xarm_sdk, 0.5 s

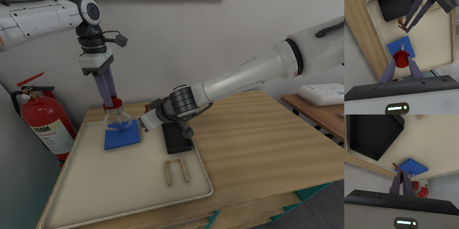R 563 46 106, 54 46 -71, -63 78 2, 10. L 611 158 193, 0 0 -100, -100 7 0, 43. Base. Camera 155 -10 472, 77 -9 -63, -12 -99 0
right.set_servo_cartesian([563.2, 46.4, 106.2, 178.5, 45.0, -141.9])
right.set_gripper_position(68)
left.set_servo_cartesian([610.8, 158.0, 193.4, 179.9, 0.1, -94.3])
left.set_gripper_position(288)
base.move(0.0, 0.0, 0.0)

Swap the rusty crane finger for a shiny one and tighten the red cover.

right.set_servo_cartesian([563.2, 46.4, 106.5, 178.6, 45.0, -141.9])
right.set_gripper_position(2)
left.set_servo_cartesian([610.9, 158.1, 193.2, 179.9, 0.1, -97.8])
left.set_gripper_position(165)
base.move(0.0, -0.1, 0.0)
